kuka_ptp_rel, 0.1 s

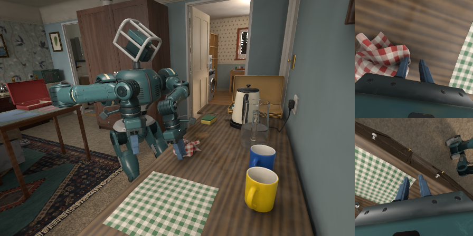R joints 101 50 -93 81 -84 95 -38, 530 -313 108, 1 0 -100, -94 35 -1, 25. L joints 88 -22 -94 34 76 -85 83, 561 -124 20, 25 11 -96, 42 -91 0, 28. Torso joints 320. Base. Camera 1073 -568 413, -73 61 -32, 65 76 -4

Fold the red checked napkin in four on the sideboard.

R: PTP_REL {A1 0.01, A2 0.02, A3 0.00, A4 0.05, A5 0.00, A6 0.00, A7 0.03}
L: PTP_REL {A1 1.25, A2 0.17, A3 0.91, A4 0.37, A5 0.30, A6 -1.18, A7 -0.14}
